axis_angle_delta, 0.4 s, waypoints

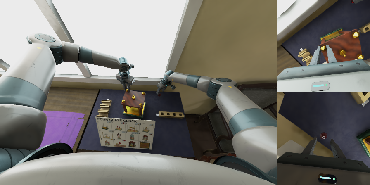R 710 -178 855, 12 8 -99, -54 84 0, 60. L 595 132 1006, 0 0 -100, -41 -91 0, 24. Base. Camera 130 6 1632, 58 4 -81, 7 -100 0

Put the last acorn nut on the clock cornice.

right position: 0.0 -0.1 0.0
left position: 0.0 -0.1 0.0; rotation: 0.00 0.00 -1.00 33.2; gripper: 0.1
base: 0.0 0.0 0.0
